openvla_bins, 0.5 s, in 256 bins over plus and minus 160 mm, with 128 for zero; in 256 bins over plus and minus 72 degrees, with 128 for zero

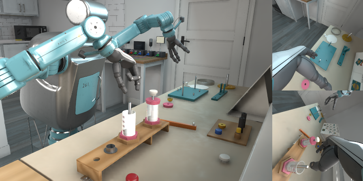R -18 -8 735, 25 97 -1, 72 -18 67, 24, tips 15 21 124, 15 75 126, 7 44 74. L 254 -190 1207, 65 76 -4, 26 -26 -93, 96, tips 15 12 123, 21 -106 124, 4 -106 125. Base. Camera 400, 2 -96 -27

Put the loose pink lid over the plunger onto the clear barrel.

169 104 212 127 113 122 122 128 121 128 128 135 128 128 128 128 128 128 128 128 128 128 255 128 128 128 128 128 128 128 128 128 128 128 128
